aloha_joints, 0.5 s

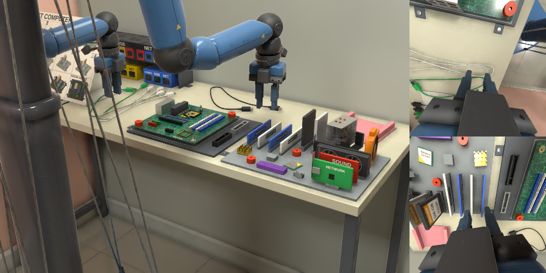R joints 15 5 93 0 -98 152, 458 -315 936, 1 0 -100, -22 98 0, 32. L joints -3 -12 107 0 -94 -87, 356 200 910, 0 0 -100, -100 1 0, 29. Torso joints 845. Base. Camera -798 -1000 1489, 74 53 -42, 58 -82 -3
[-0.058, -0.218, 1.862, -0.002, -1.647, -1.521, 0.31, 0.261, 0.091, 1.623, 0.006, -1.708, 2.660, 0.34, 0.845, 0.000, 0.000, 0.000]

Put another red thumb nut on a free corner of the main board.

[-0.058, -0.218, 1.861, -0.002, -1.647, -1.522, 0.31, 0.565, 0.104, 1.637, 0.003, -1.743, 2.547, 0.34, 0.845, 0.000, 0.000, 0.000]
